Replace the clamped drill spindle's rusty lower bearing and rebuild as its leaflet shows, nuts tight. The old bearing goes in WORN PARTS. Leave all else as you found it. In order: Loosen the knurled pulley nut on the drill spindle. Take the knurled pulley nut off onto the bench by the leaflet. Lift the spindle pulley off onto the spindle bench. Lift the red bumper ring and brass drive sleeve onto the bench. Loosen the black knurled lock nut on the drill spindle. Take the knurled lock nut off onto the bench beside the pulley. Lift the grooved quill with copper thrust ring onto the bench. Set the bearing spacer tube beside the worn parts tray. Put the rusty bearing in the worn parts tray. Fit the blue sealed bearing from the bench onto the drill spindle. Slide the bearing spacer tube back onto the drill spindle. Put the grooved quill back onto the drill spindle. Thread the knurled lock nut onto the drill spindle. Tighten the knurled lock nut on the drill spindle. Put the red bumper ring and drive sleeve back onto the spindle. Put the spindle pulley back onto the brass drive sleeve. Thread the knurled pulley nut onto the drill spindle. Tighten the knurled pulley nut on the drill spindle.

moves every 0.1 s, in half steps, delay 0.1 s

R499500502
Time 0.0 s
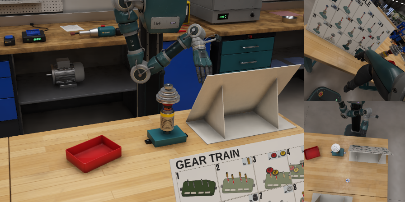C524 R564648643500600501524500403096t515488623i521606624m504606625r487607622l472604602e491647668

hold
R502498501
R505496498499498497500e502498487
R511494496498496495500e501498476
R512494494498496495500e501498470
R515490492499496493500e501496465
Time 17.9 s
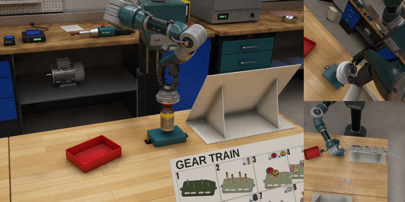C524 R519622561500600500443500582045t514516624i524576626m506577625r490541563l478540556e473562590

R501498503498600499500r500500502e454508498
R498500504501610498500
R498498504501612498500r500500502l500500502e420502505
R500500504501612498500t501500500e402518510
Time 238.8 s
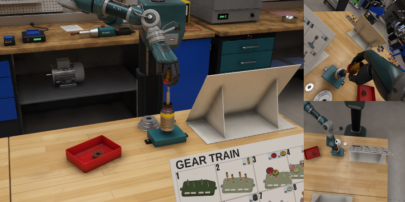C524 R519618561500600501551500414033t515523624i523572625m507571625r490543556l478542551e429550606

hold
R500508504
R500518504
R501520503
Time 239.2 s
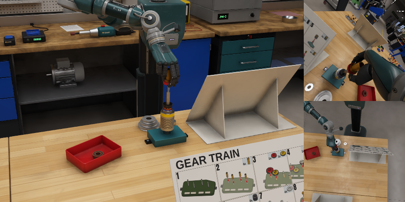C524 R519619561500600500551500414033t515523624i523572625m507571625r490543556l478542551e428551606

R501518503
R501518503
R501518503
R501520503
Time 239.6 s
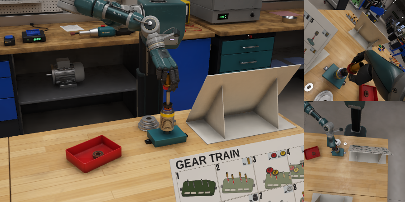C524 R519624561500600500551500414033t515523624i523572625m507571625r490543556l478542551e428553605

R503520504
R503520504e504504495
R503522504
R503526504
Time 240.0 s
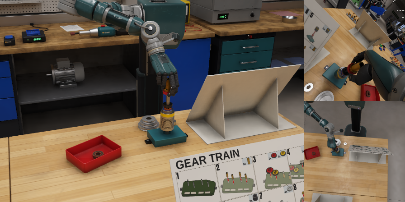C524 R519629561500600500551500414033t514523624i523572625m507571625r490543556l478542551e429555604

R501532503
R501532503
R503530504
R503524504
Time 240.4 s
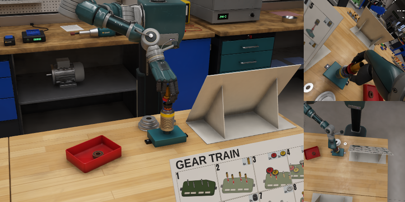C524 R518636561500600500551500414033t514523624i523572625m507571625r490543556l478542551e430558602

R503518504t503516497
R503510504
hold
hold
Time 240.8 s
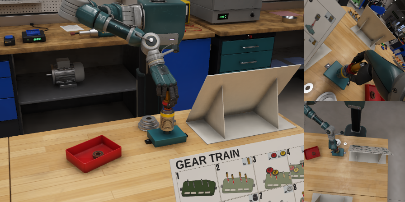C524 R519639561500600500551500414033t514523624i523572625m507571625r490543556l478542551e430560601

Rt501508498i500496499m500496499
Rt500500499i500499500m500499500
Rt500499500i500501500m500501500
Rt500499500i500502500m500502500
Rt500498500i500503500m500503500
R501500503t500498500i500503500m500503500
Rt501491500i500508500m500508500r500500503l500499503
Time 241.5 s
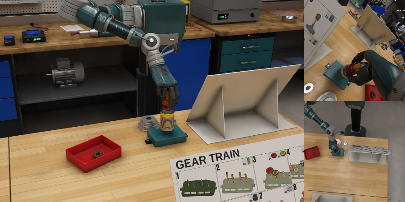C524 R519639562500600500551500414039t514520624i524575625m507574625r490543556l478542551e430561601

Ri500506500r500499504
Rr500498507l501498506
Rt500498500l500499503
Rr499501503
